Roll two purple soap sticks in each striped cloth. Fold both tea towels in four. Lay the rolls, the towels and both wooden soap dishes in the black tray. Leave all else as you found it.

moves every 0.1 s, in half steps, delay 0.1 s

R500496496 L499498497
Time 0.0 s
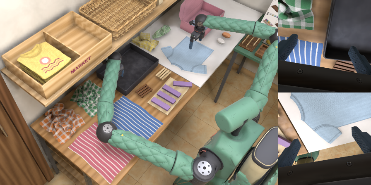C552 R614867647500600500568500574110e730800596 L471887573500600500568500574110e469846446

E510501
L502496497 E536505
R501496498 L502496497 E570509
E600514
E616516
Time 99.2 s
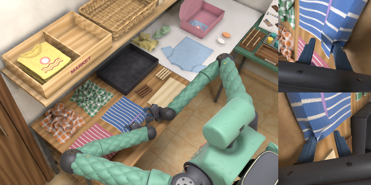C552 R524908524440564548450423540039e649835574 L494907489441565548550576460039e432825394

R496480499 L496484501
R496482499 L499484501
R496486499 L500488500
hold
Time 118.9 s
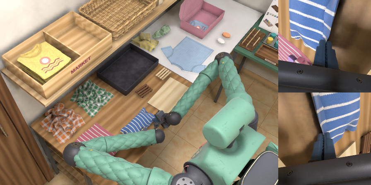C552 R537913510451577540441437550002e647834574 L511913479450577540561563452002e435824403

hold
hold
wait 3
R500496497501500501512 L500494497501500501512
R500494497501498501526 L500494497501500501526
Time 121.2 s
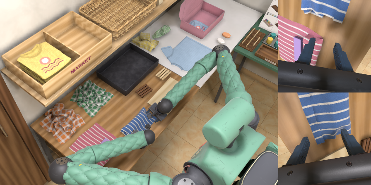C552 R531898508473594522428465559068e640820577 L499899461461586532568550447040e426811376

R458494498486500483500 L428496439494500494500e491478374
R456492496486500483509 L430496437496498496500
R457494492487500485500e439494494 L431500436496500496500
R457494492487502485504e442494494 L431498439497500494500
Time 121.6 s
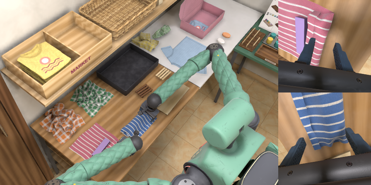C552 R522897507484598512424480562086e629817576 L484899448464589529570546445040e424805349

R465498493489500486500e450498494 L437498441497500494500
R469500495490500487500 L443500444496500496500
R476502496491500489500 L448502450
R479506496493500490500 L451508453e519496426
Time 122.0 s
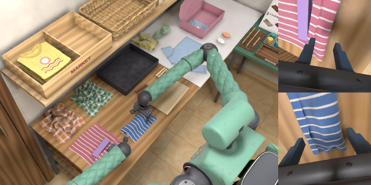C552 R515897506494600505423493563090e619816575 L471899436468591527571542444040e427803324

R483510497493498493500 L457514458e519512435
R486512497494498494500 L461514462e519528435
R494510497 L477512475e516530457
L493502490
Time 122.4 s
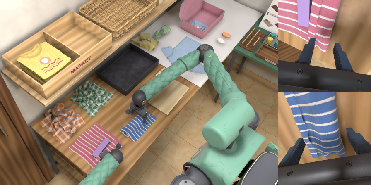C552 R511900505500600500422500563090e614817574 L462902428468591526571542444040e432805308

hold
hold
hold
hold
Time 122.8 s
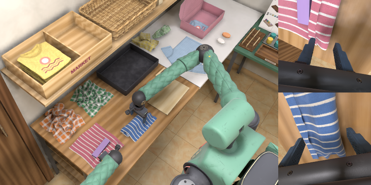C552 R511900505500600500422500563090e613817574 L461902427467591526571542444040e433807305

L503496500
R503496500 L504496501
L506496503
hold
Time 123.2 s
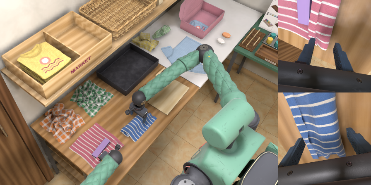C552 R511900505500600500422500563090e613817574 L461902428467591526571542444040e433807305

hold
hold
R497514506
R493530510500500500496
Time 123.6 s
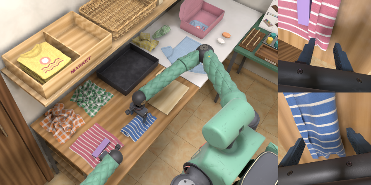C552 R511900505500600500422500563090e613817574 L462902428467591526571542444040e433807306

R494540509
R497536506
R501536501
R503534500
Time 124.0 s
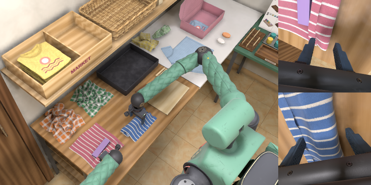C552 R509908507500600500422500563086e612821573 L461902428467591526571542444040e433807306

R503532500
R503530500
R501518499
hold
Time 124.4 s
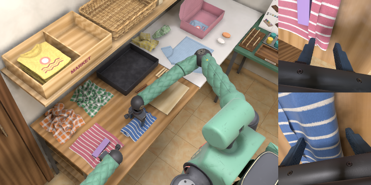C552 R509915507500600500422500563086e612825573 L462902428467591526571542444040e433807306

hold
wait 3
R503498500500500500496
hold
hold
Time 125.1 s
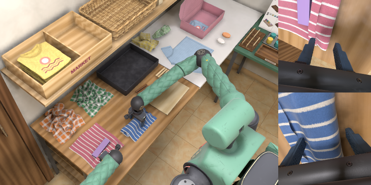C552 R509915507500600500422500563086e612826572 L462902428467591526571542444040e433807306

R503498500500500500496
hold
R503496500500500500496
hold
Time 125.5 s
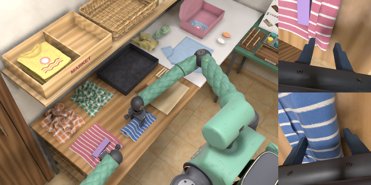C552 R509915507500600500422500563078e612826572 L462902428467591526571542444040e433807306

R503496500500500500496
R503498500
R503498500500500500496
hold
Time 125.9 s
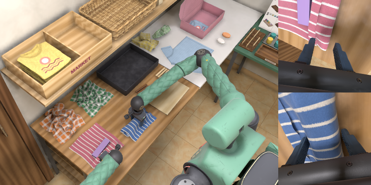C552 R509915507500600500422500563070e612826572 L462902428467591526571542444040e433807306

R503498500500500500496
hold
R501498499500500500496
hold
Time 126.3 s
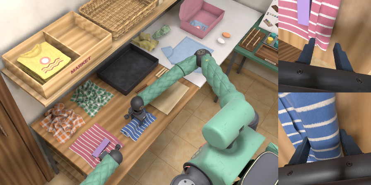C552 R509915507501600500422500563062e612826572 L462902428467591526571542444040e433807306

R503498500499500501496
hold
R503496500501500501496
hold
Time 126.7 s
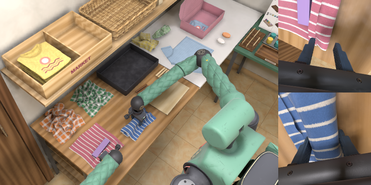C552 R509915507500600499422501563054e612826572 L462902428467591526571542444040e433807306

R503498500500500500496
hold
R501498501500500500496
hold
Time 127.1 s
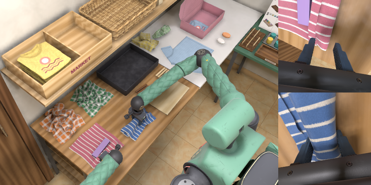C552 R509915507500600500422500563046e612826572 L462902428467591526571542444040e433807306

R503500500500500500496
hold
hold
hold
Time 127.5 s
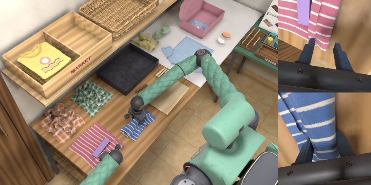C552 R509915507500600500422500563044e612826572 L462902428467591526571542444040e433807306

hold
hold
hold
hold
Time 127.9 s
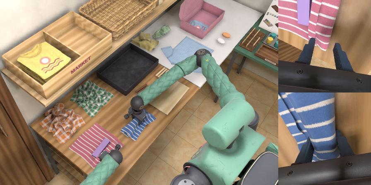C552 R509915507500600500422500563044e612826572 L462902428467591526571542444040e433807306

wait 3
R503484497e492490500
R504468496
R504456496500500500496
R508454494
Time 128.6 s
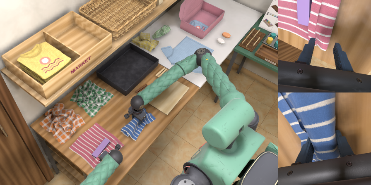C552 R509912507500600500422500563043e611824573 L462902428467591526571542444040e433807306

R510452493
R514452491
R518448487
R522450486
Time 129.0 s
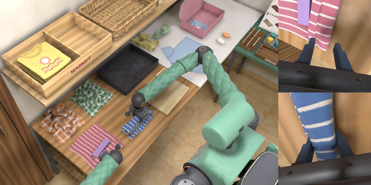C552 R511903505500600500422500563043e613820574 L462902428467591526571542444040e433807306

R517466488
hold
hold
hold
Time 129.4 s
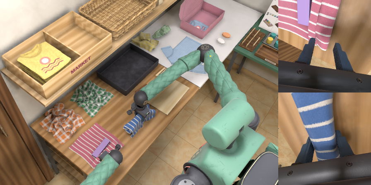C552 R514897503500600500422500563043e615817574 L462902428467591526571542444040e433807305

hold
hold
Re493498499
hold
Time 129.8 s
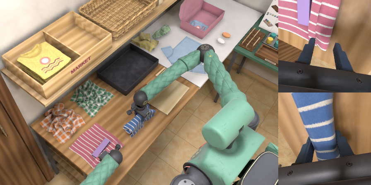C552 R513897503501600500422501563043e614817574 L462902428467591526571542444040e433807306

hold
hold
hold
hold
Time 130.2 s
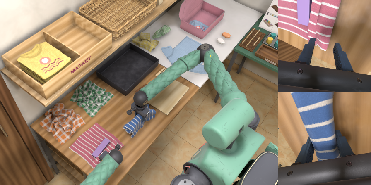C552 R514897503501600500422501563043e614816574 L462902428467591526571542444040e433807306

hold
hold
hold
hold
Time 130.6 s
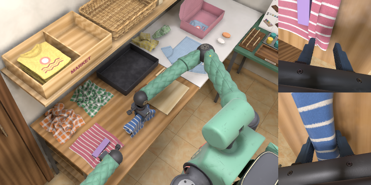C552 R514897503501600500422501563043e614816574 L462902428467591526571542444040e433807306

hold
hold
R514506491
R525514483
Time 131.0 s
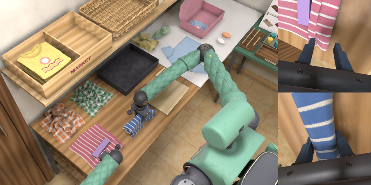C552 R514897503501600500422501563043e614816574 L462902428467591526571542444040e433807306

R531520477
R531518477
R531520477
R529520478
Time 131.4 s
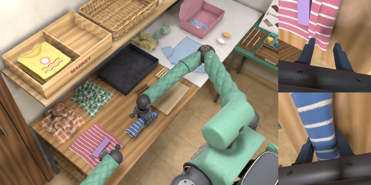C552 R519901499501600500422501563043e616819574 L462902428467591526571542444040e433807306

R529522478e501516499
R531522477e503514500
R528520480e501514499
R527518478
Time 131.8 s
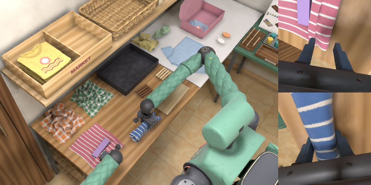C552 R524906495500600500422500563043e617822574 L462902428467591526571542444040e433807305

R525516480
R525516480
R527514481
R522512483
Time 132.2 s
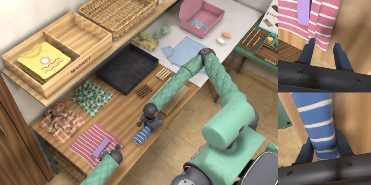C552 R529911490501600500422501563043e618825574 L462902428467591526571542444040e433807306

R515506490
hold
hold
hold
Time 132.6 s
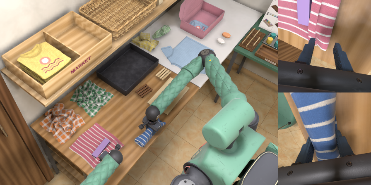C552 R532912488501600500422501563043e619827574 L462902428467591526571542444040e433807306

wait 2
R504500499
R506504497
R506506497
R503506497
R501506499
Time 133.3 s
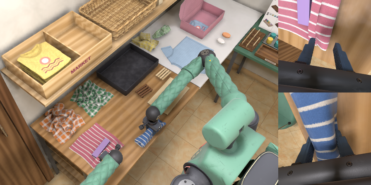C552 R532913488500600500422500563043e619828574 L462902428467591526571542444040e433807306

R503506500
R503504500
R503496500
hold
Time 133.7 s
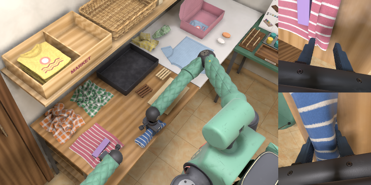C552 R532914488500600500422500563043e619828573 L462902428467591526571542444040e433807306

hold
hold
hold
hold
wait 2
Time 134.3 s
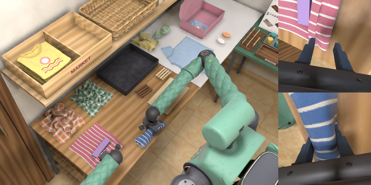C552 R532914488501600500422501563043e619828573 L462902428467591526571542444040e433807306

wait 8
R503498500501500501531
hold
hold
hold
hold
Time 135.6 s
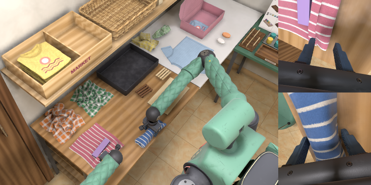C552 R532914488500600500422500563074e618828573 L462902428467591526571542444040e433807306

hold
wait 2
R503470500
R501444499
R500436500
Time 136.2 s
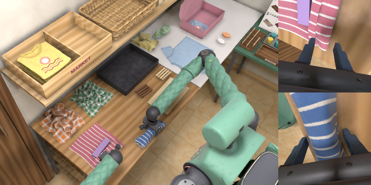C552 R532911488500600500422500563074e619828574 L462902428467591526571542444040e433807306

R496448499500500503492
R481460490506500508500 L499498499503500506500
R463472481513500518484 L496498499507500510500
R437478467519500524500e423498484 L491498494509502511500
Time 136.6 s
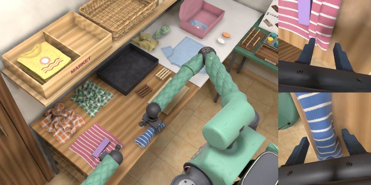C552 R529901486496600503422495563060e618823574 L461902428465590528570544444040e433807305

R420482456520500525494e399502474 L489500494510502513500
R416488452522500527500e391502469 L489502494510500513500
R422494454522500527495 L490502496510500513500
R427500457520500528500 L493500499509500514500
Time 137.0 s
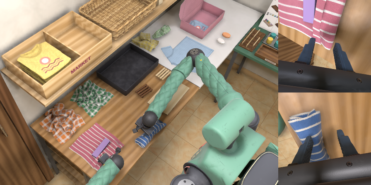C552 R513899478479596517425473561047e600822570 L458903427459585534566553447040e434809302

R430504457520500528496 L497502500510500513500
R432510456522500527500 L497502500509500511500
R434512458522500527497 L494502500509500511500
R440514464522500527500e423522453 L494504500510500513500
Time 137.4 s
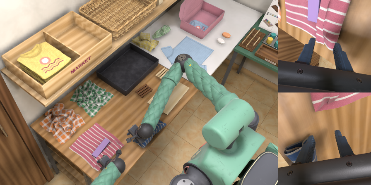C552 R499900469462587531432451555040e581826561 L457904427452579539561562451040e435812300

R447516471522500527500e432518456 L494506503510500513500
R454520478522498527500 L493506504510500513500
R463524481520498525500 L493506507511500514500
R480514489513500518500 L496502504
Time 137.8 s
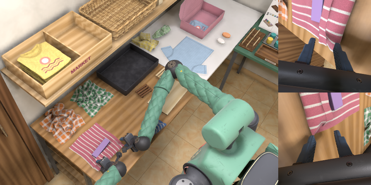C552 R487905463447573542443432546040e567830552 L455906427445571544555570456040e436815300

R494504497
hold
hold
R494504503 L499506507500500503500
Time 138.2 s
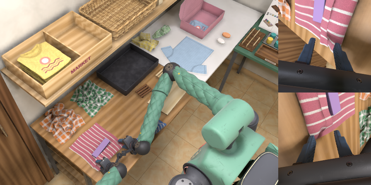C552 R485906463443568545447427543040e563833549 L454906428443568546553573457040e436816300

R486514509503500500500 L496516513
R482518513 L493520518501500501500e488506530
R480514514501500501500 L492516517501500501500
R483506514 L490508516
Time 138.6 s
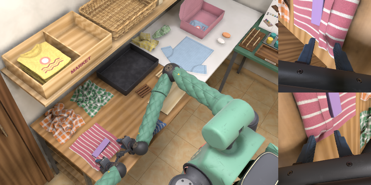C552 R482909464443568546447426542040e563834548 L453909430443568546553574458040e434818303

R485502513501500501500 L490502513500500503500
R486498514e497492500 L487498513
R485498513e497492500 L487498513
R483498517e501496501 L485498516
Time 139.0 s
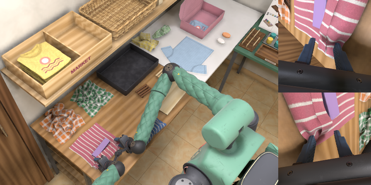C552 R478910467442567547448426542040e563834548 L450911433442567546552575458040e433818306

R485500516e501498501 L486500514
R485498516e500498500 L486498514
R486496514e500498500 L486496514
Re500498500 L490496510
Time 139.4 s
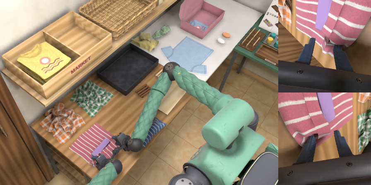C552 R475910470442567547447426542040e563832549 L446911436442567546552574458040e432818308

R499496504
hold
hold
R501494501 L513496493
R500492503 L521496487
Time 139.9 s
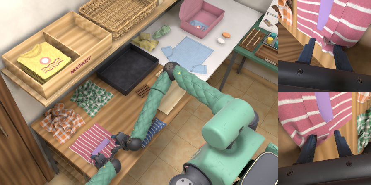C552 R474910471442567547447426542040e563832549 L445911437442567546552574458040e432817309

R500490503 L525498483501502499500
R500488503 L521498484
R500488503 L518498484
R500488503 L517496486
